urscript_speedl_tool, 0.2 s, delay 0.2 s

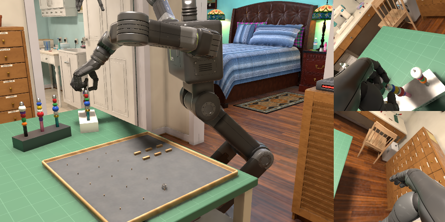R -382 -55 1679, 0 100 0, -97 0 -26, 96, tips 15 -12 123, 21 106 124, 4 106 125, -13 107 122, -28 104 102. L -332 282 1257, 0 100 1, 97 0 26, 11, tips 18 -28 106, 17 -66 108, 7 -44 75, -10 -40 66, -22 -40 59. Base. Camera 423, 0 28 96, 100 1 0

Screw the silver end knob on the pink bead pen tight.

speedl(in_tool([0.000, 0.002, 0.001, 0.00, 0.00, 0.00]), a=5) # right
rq_move(0) # right
set_thumb([0.000, 0.000, 0.000]) # right
set_index([0.000, 0.000, 0.000]) # right
set_middle([0.000, 0.000, 0.000]) # right
set_ring([0.000, 0.000, 0.000]) # right
set_little([0.000, 0.000, 0.000]) # right
speedl(in_tool([-0.001, 0.007, 0.001, -0.01, -0.01, -1.83]), a=5) # left
rq_move(225) # left
set_thumb([0.000, 0.000, 0.000]) # left
set_index([0.000, 0.000, 0.000]) # left
set_middle([0.000, 0.000, 0.000]) # left
set_ring([0.000, 0.000, 0.000]) # left
set_little([0.000, 0.000, 0.000]) # left
set_base([0.000, 0.000, 0.00])
